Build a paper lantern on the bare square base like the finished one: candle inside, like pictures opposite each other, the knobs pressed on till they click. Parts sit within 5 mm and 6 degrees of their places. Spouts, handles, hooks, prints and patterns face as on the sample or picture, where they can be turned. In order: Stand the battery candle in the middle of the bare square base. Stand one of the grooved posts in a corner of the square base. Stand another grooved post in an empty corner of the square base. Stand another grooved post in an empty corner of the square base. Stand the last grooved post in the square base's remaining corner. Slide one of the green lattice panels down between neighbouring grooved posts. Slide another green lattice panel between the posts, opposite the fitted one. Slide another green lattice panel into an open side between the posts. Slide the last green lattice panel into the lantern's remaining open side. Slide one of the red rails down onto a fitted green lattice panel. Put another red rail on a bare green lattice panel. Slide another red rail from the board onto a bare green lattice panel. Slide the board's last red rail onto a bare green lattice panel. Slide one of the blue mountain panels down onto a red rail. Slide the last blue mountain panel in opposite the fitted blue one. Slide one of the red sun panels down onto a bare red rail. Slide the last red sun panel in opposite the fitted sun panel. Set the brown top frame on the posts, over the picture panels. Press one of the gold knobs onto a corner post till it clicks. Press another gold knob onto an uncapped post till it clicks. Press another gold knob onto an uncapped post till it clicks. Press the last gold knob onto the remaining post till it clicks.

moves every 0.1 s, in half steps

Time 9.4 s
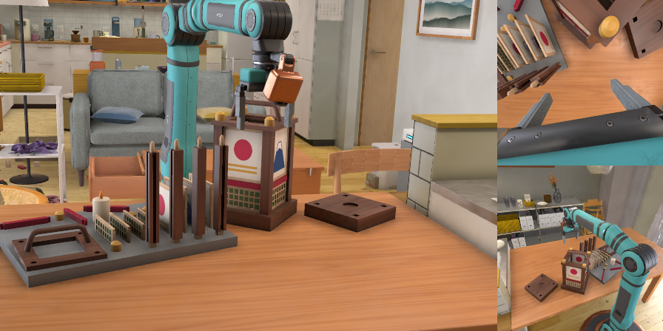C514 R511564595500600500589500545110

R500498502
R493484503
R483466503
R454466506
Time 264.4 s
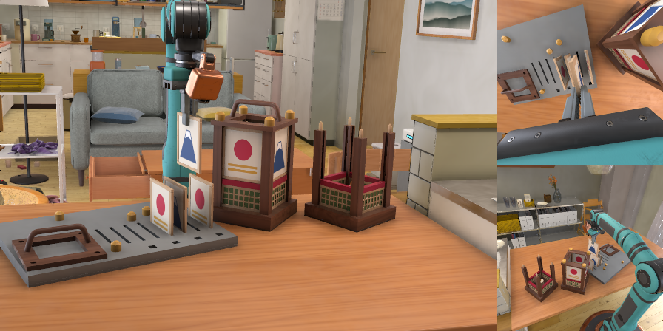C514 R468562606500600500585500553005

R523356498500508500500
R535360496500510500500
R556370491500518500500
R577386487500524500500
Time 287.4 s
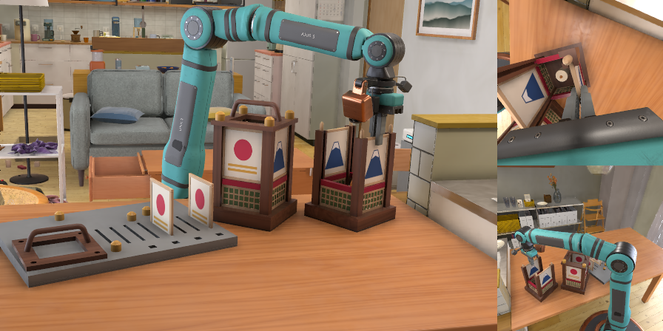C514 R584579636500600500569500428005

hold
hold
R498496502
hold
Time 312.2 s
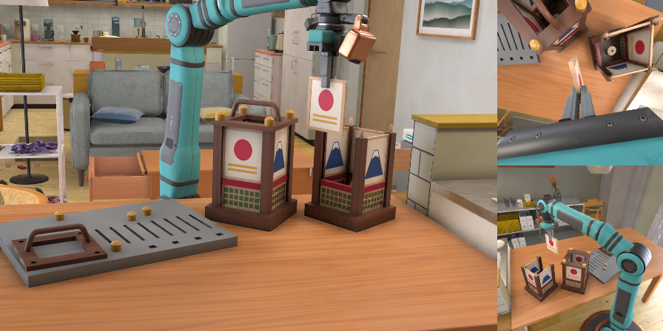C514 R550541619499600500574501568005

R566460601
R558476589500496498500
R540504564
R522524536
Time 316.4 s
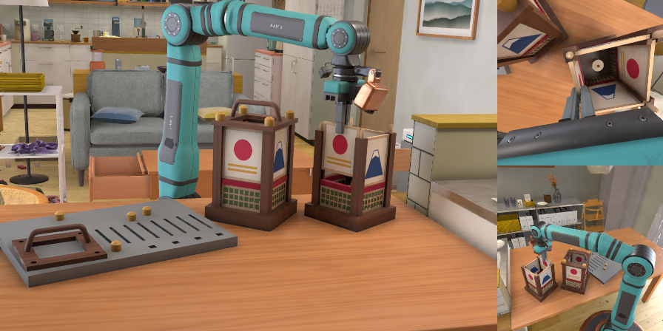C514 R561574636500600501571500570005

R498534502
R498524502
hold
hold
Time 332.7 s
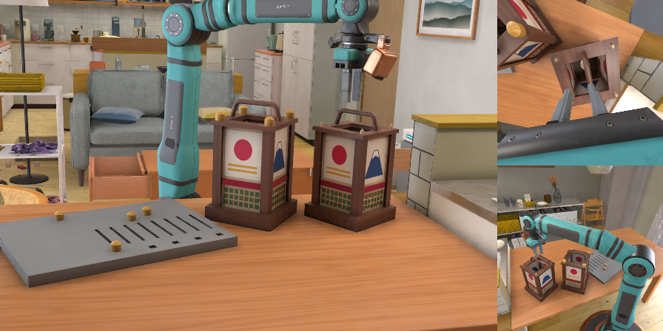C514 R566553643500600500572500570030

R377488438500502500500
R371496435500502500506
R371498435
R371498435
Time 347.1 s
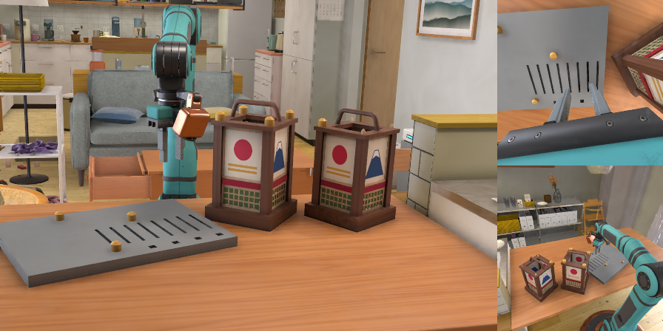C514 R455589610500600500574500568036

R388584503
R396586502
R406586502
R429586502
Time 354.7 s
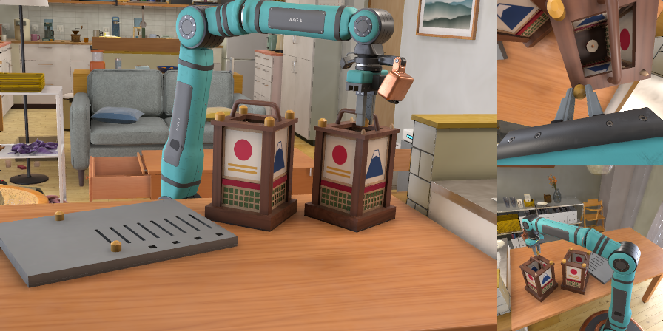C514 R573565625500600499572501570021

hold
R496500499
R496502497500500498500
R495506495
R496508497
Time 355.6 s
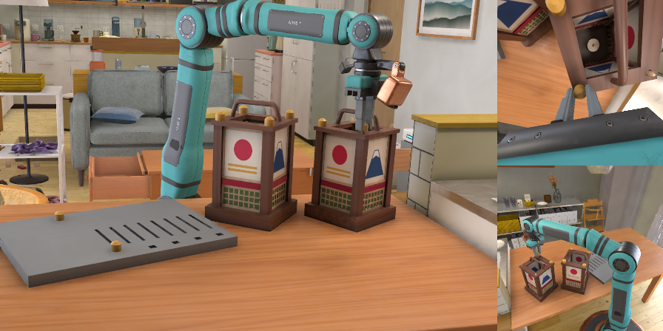C514 R573568625501600500572500570021

R498510502
R498510502
R498510500
R498510500
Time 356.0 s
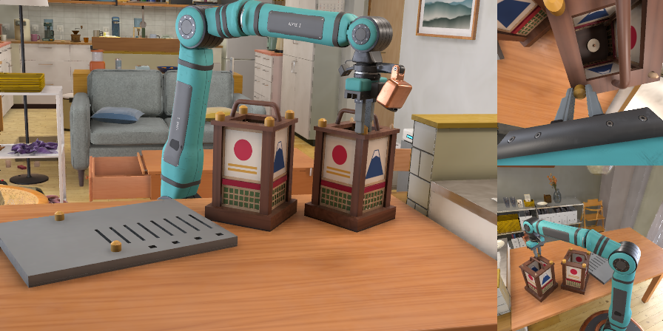C514 R573570625501600499572500570021

R498514500
R498518500
R498518502
hold
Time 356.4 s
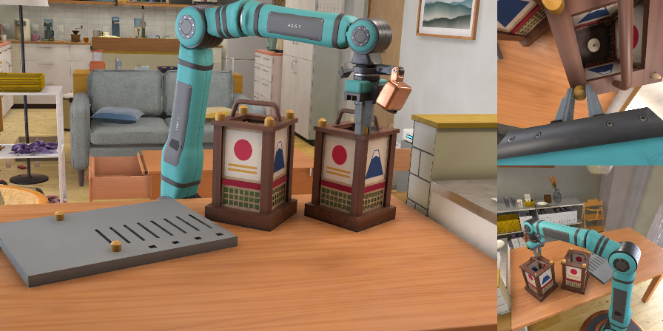C514 R573571625501600499572500570022

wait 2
R500508500
R500502500500502500515
hold
R498500502500500500500
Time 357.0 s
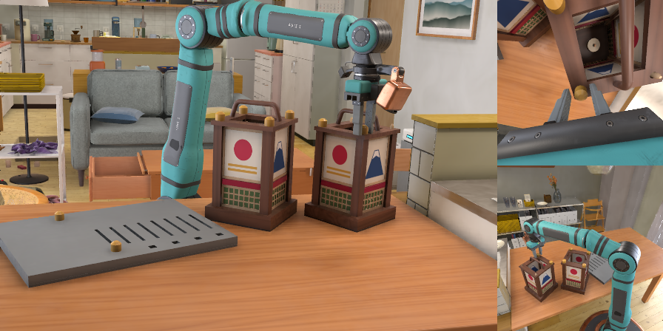C514 R573571624501600500572500569036

hold
hold
hold
R498484502
R500468502
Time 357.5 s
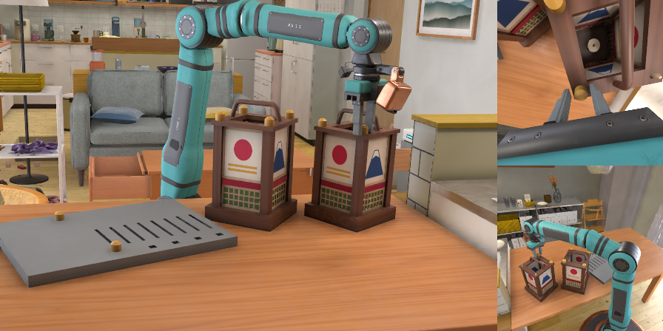C514 R573571625501600500572500569036

R500454502
R497452504
R496466501
hold
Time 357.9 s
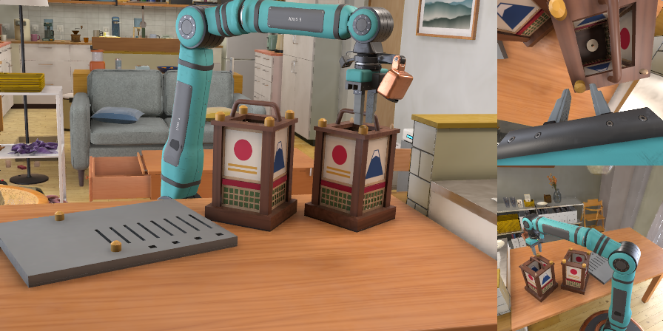C514 R573564625501600499572500569036

hold
hold
R498498502500500500493
hold
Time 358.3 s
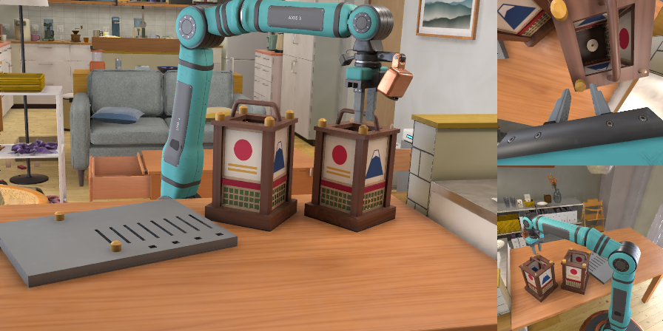C514 R573563625501600500572500569031

R498498502500500500493
hold
R498496502500500500493
hold
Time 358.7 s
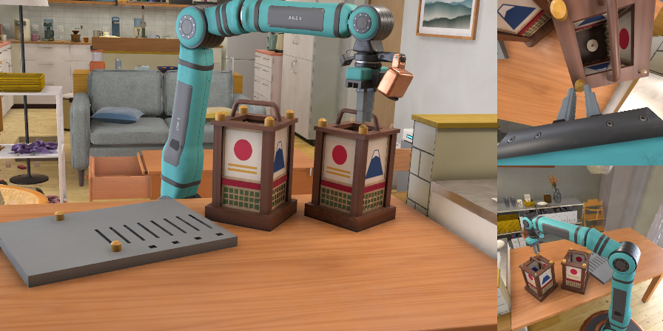C514 R573563625500600500572500569017

R498496502500500500493
hold
R498498502500500500497
hold
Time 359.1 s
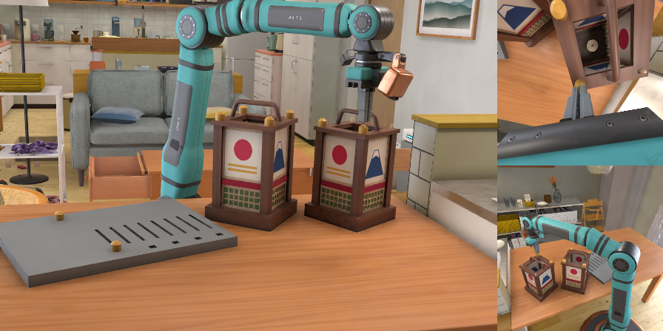C514 R573563625500600500572500569003

R498498502500500500497
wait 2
R496498499
R496502499
R496506499
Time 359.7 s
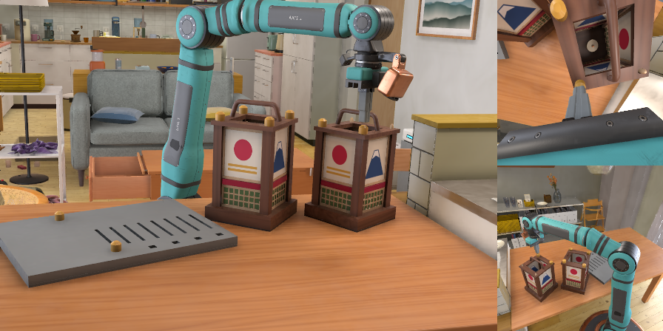C514 R573564625500600500572500569000

R498508502
R498510502
R498510502
R496510499
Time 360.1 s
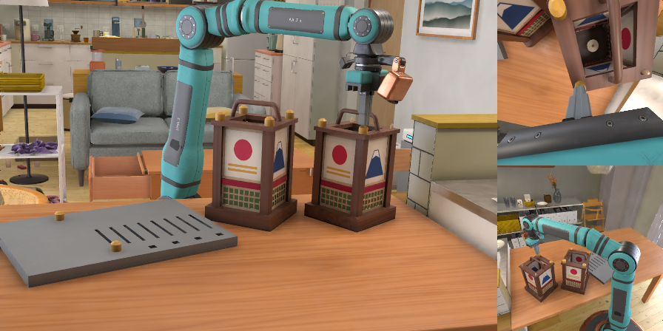C514 R573566625500600500572500569000

R496510499
R496514499
R498518500
hold
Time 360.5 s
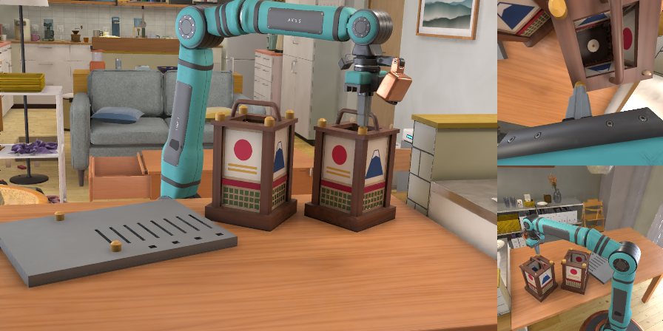C514 R572566625500600499572500569000

R500518500
hold
R498498500500500500500
R500498502
hold
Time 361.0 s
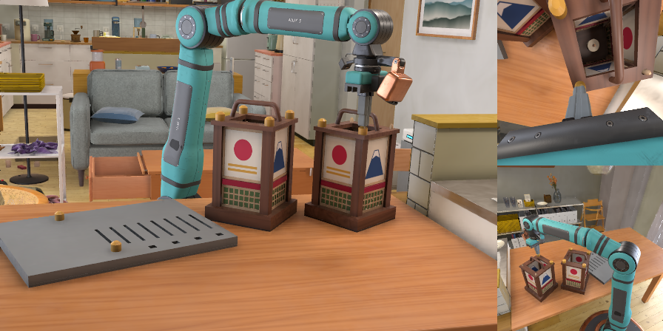C514 R573566624500600500572500569000

hold
R498498502
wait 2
R498494502
R498488502
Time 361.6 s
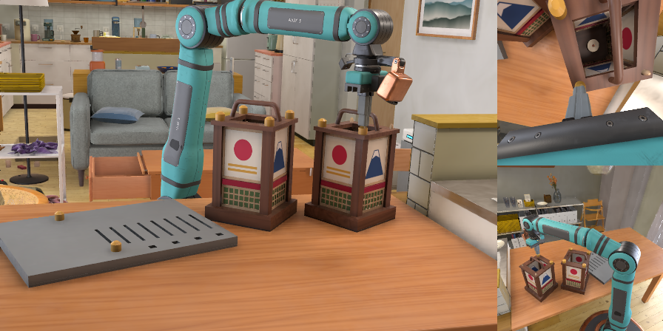C514 R573566625500600499572500569000

R498486502
R498488502
hold
hold
R496494499
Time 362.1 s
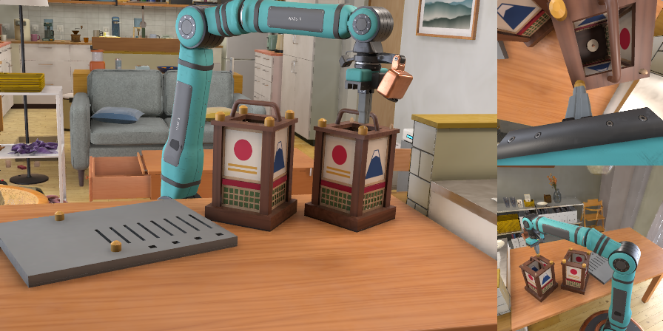C514 R573564625500600499572500569000

R492476499
R483458493
R451466479500498500500
R419486464500496500500
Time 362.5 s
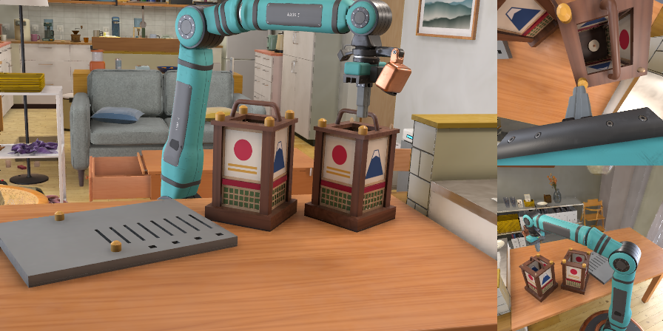C514 R570560623500600499572500570000

R393514451
R382530445500494500500
R378540445500494500500
R378544445500494500536
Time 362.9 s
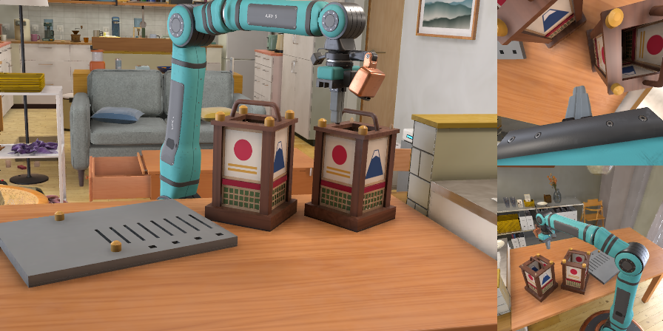C514 R552564615501600500570500572000

R378544445500494500500
R378544443
R378544443500494502500
R378544443498494502500
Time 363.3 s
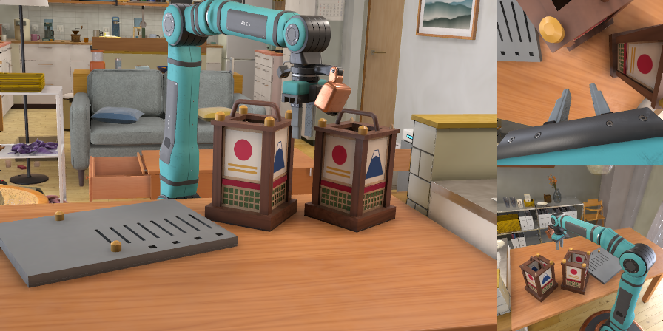C514 R532572605501600500568499574036

R378544445498494502500
R378544445498494500500
R378544445500494500500
R380544445500494502500
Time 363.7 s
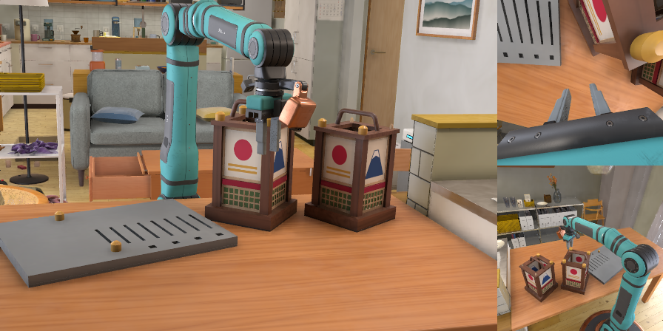C514 R511579596501600500565499576036

R380544445500494502500
R380544445
R378542443498494502500
R378544445500494502500
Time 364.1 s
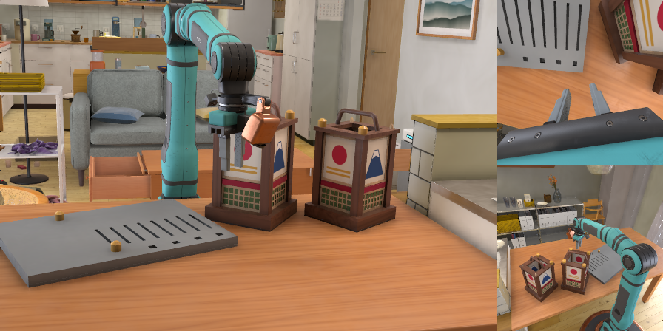C514 R491587586501600500562499578036

R378544443500494502500
R380546443500494502500
R380544443
R380544445498494502500
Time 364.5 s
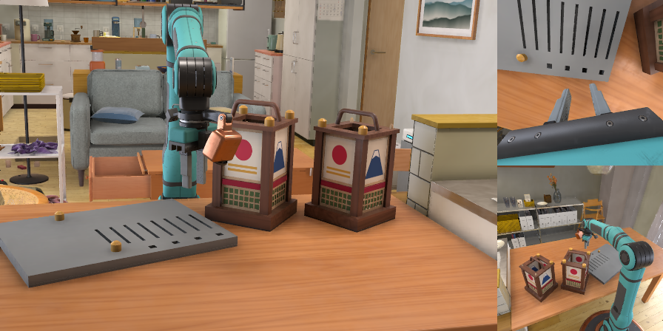C514 R471595577501600501560499580036

R378544445500494502500
R378544443500494502500
R380544443500494502500
R384544446
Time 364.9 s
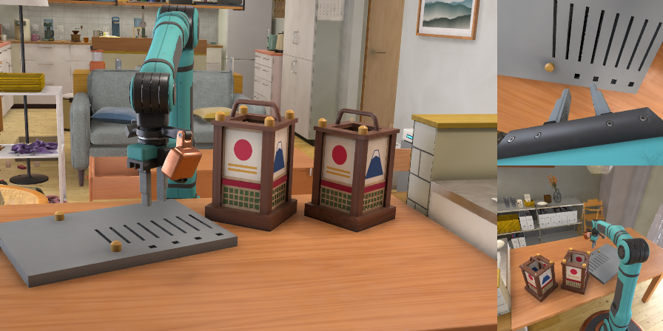C514 R451603567501600501557499582036

R399550452498496502500
R417556461500496502500
R446556474
R470550487
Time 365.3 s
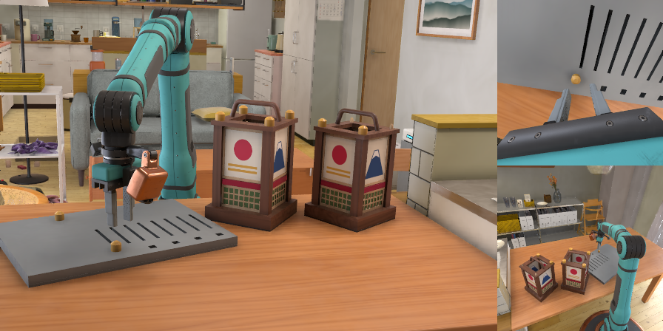C514 R435612560500600501555499583036

R489532496
R498516502
hold
hold
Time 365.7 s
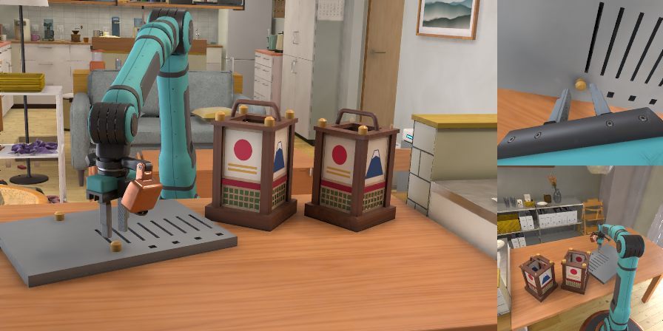C514 R434617560500600501555499583036

hold
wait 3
R504496503
hold
hold
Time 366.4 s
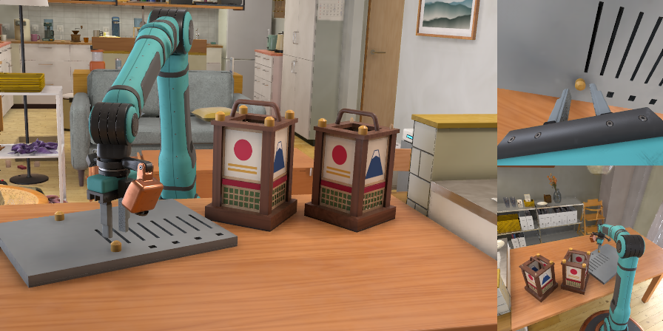C514 R434617560500600501555499583036

hold
R502514502498498500500
R502532502
R502544502
R502542502498500500500
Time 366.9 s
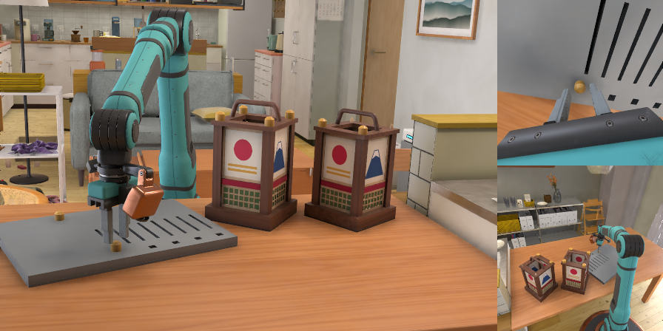C514 R434621560500600500554500584036

R502528502
hold
hold
hold
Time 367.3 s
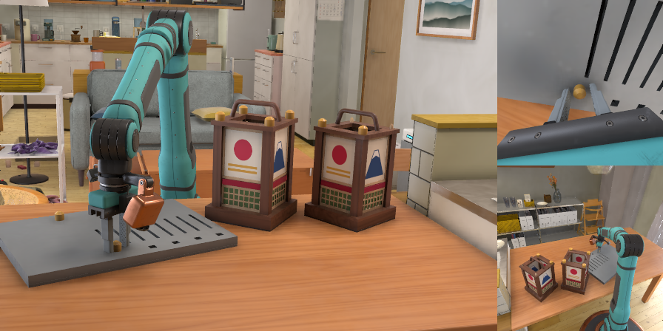C514 R434625560500600499554500584036

R500498502500500500464
hold
hold
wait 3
R505474505
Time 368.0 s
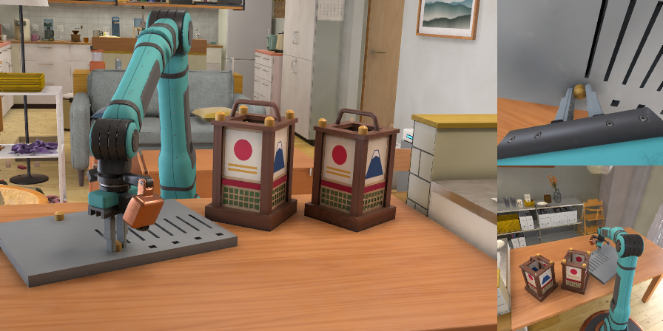C514 R434625560500600500554500584021

R513450508
R539424519
R566416530
R593418540
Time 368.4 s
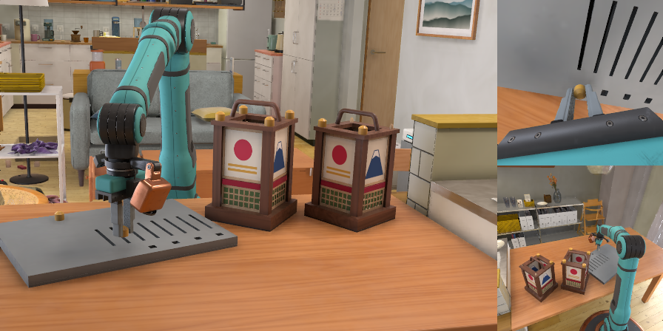C514 R440615562500600499554500584021

R608424547
R615428550
R619430553500498498500
R619430553
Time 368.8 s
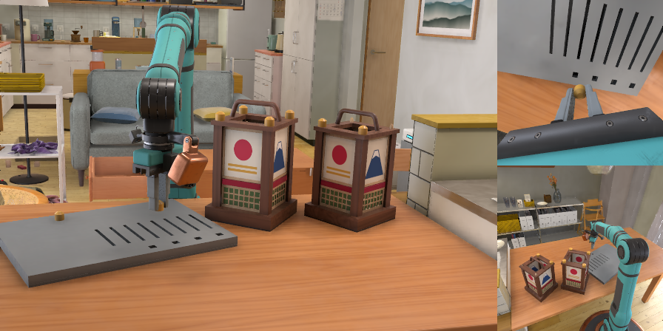C514 R458603569500600499554501584021

R619430553
R619430553
R619430553
R618432557
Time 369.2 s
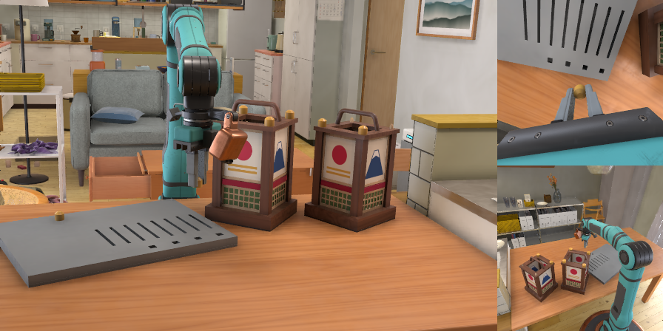C514 R478592578500600499554501584021

R618434559
R617436565500498500500
R614436566
R613440572
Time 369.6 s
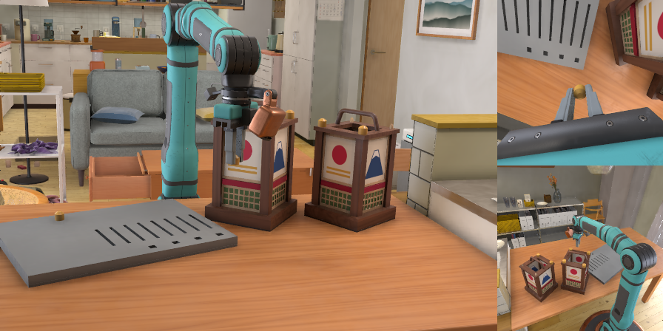C514 R498581588500600499553501585021

R611442576
R608444581
R607446585
R604450589502500498500
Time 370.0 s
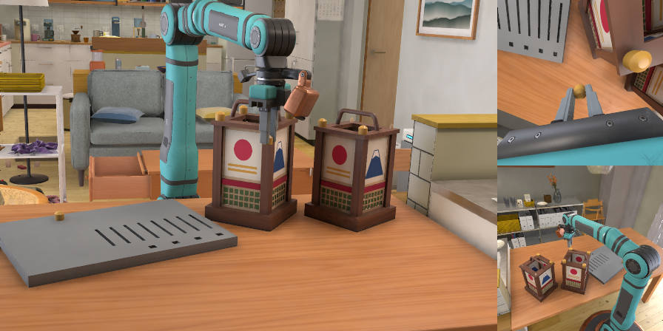C514 R516572600499600499553501585021

R602452593502498498500
R599454598
R596456602
R593460607
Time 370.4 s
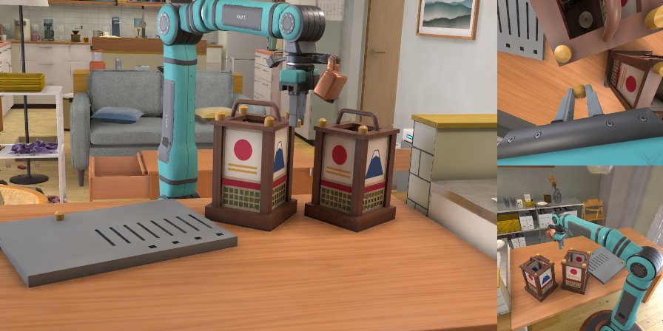C514 R533564616500600499552501585021

R589464609
R586466612
R584468614
R584470616500498498500
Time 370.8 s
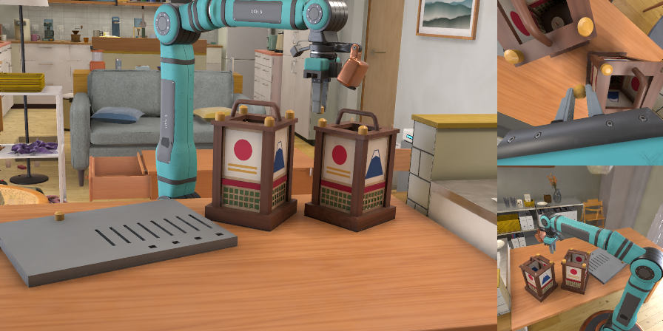C514 R548559634500600499552501585021

R583472618
R581472617
R581474617
R578484611
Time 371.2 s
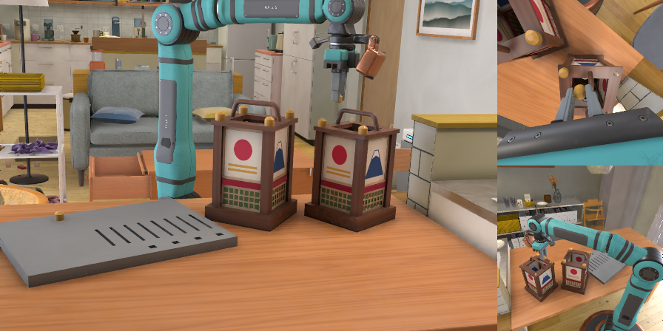C514 R562554654500600499551501586021

R570500601
R554530578
R536552553
R518564527
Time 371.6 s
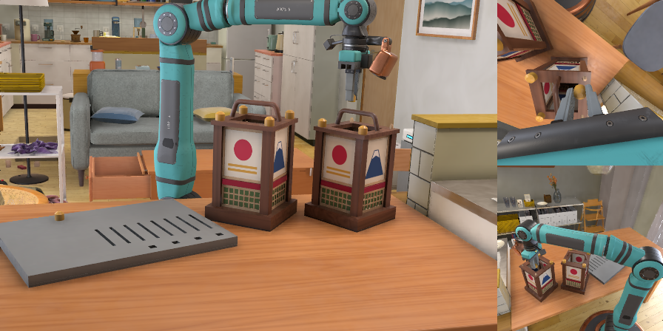C514 R572557668500600499551501586021

R506558511
R499538504
hold
hold
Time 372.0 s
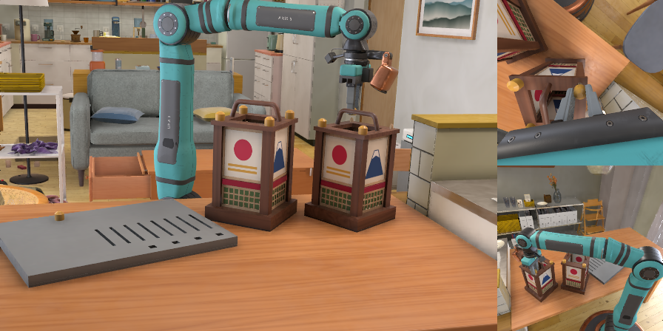C514 R573565669500600500551500586021

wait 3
R496498499
R494498499
hold
hold
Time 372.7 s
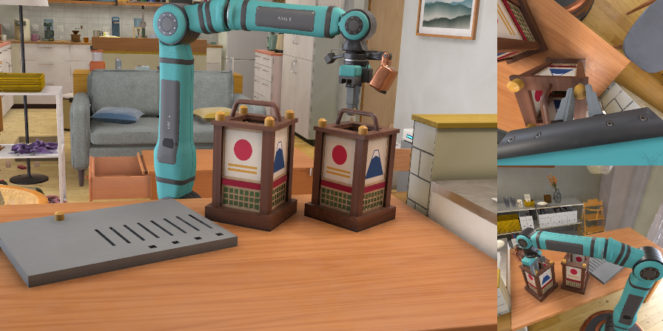C514 R573565669500600500551500586021

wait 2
R498500502
R497504504
R499506504500498500500
R497508504
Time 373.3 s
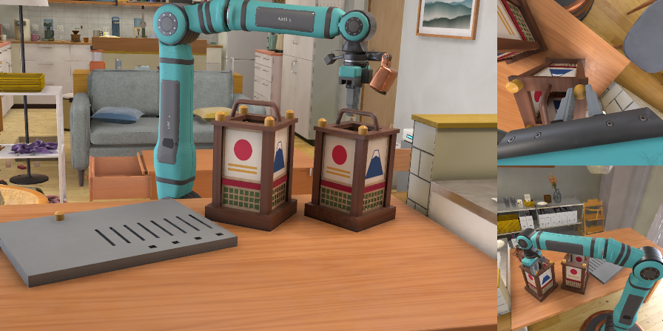C514 R573566669500600500551500586021

R498510502
R498512502
R498512502
R498512502
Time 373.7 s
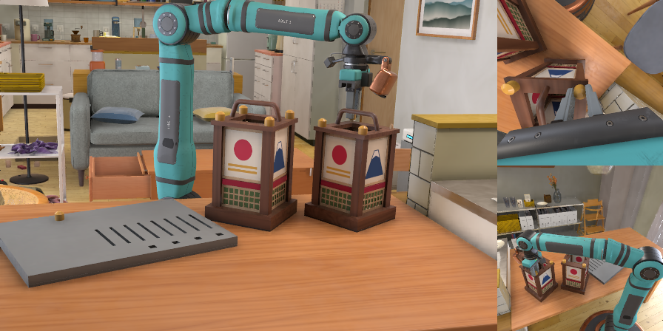C514 R573569669500600500551500586021

R498510502
R496510499
R496508499
hold
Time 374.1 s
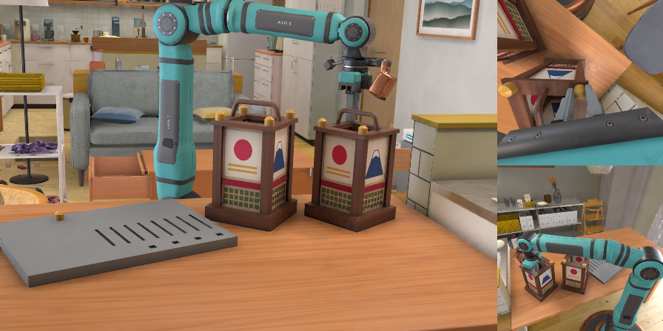C514 R573570669500600499551500586021

hold
hold
R498498502
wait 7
R498498502500500500515
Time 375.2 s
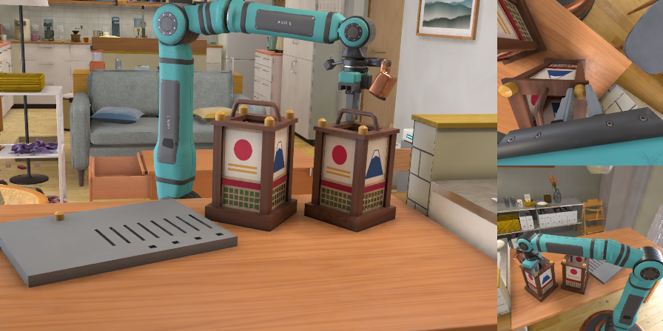C514 R573570669500600500551500586021

hold
hold
hold
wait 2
R498486500
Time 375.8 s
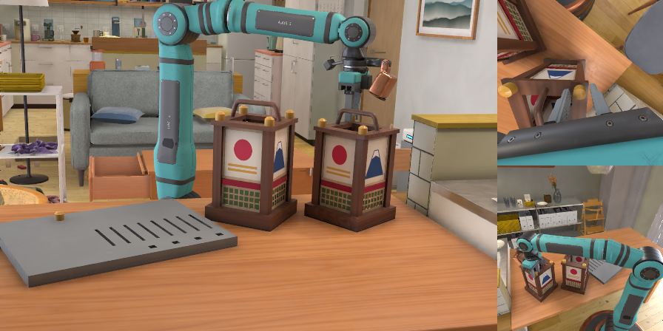C514 R573570669500600500551500586036

R498476502
R498466502
R498464502
R496472501
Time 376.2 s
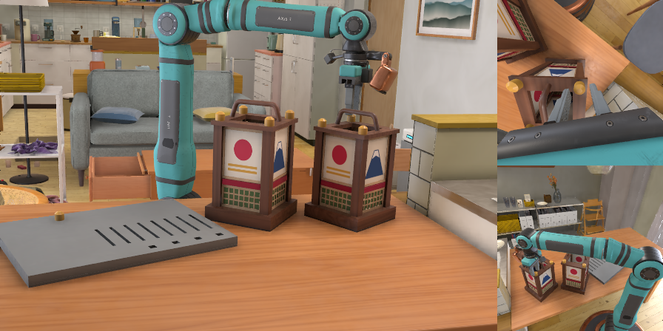C514 R573565669500600500551500586036

hold
hold
hold
R498498500500500498493
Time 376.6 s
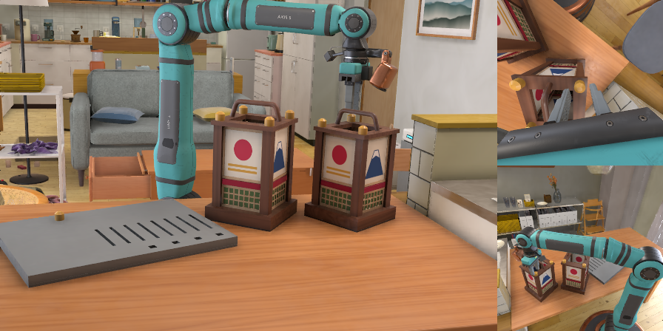C514 R573564669500600500551500586036

hold
R498498502500500500493
hold
R498498502500500500493
